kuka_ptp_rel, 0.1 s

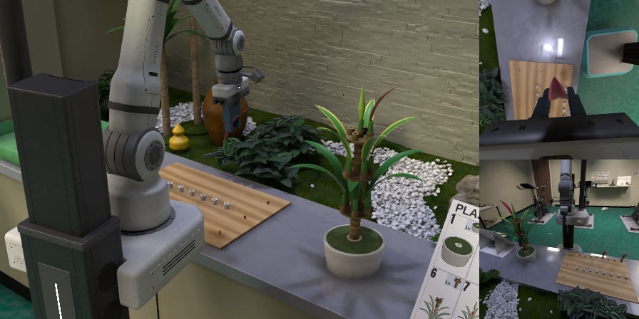R joints 1 13 123 -3 44 93, 469 -18 347, 0 -4 -100, -100 3 0, 29. Torso joints 484. Base. Camera -988 -831 999, 80 44 -41, 47 -88 -2

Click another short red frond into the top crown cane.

PTP_REL {A1 3.23, A2 -0.82, A3 -1.32, A4 -0.22, A5 2.59, A6 5.18}
GRIP(0.0)
